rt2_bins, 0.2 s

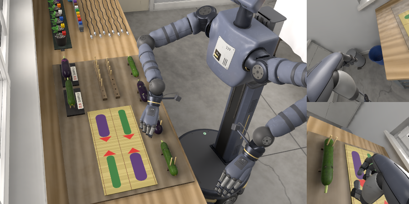R 531 101 858, 6 10 -99, 67 74 11, 5, tips 18 32 106, 18 62 108, 6 43 74, -10 40 66, -22 39 59. L 430 511 973, 0 0 -100, -97 -22 0, 96, tips 15 12 123, 21 -106 124, 4 -106 125, -13 -107 122, -28 -104 102. Base. Camera 1068 981 2042, -37 -62 -69, -88 46 6

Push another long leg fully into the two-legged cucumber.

0 132 91 127 126 127 113 242 128 128 128 128 128 128 128 128 128 128 128 128 128 128 128 128 128 128 128 128 128 0 128 128 128 128 128 128 128 128 128 128 128 128 128 128 128 128 128 128
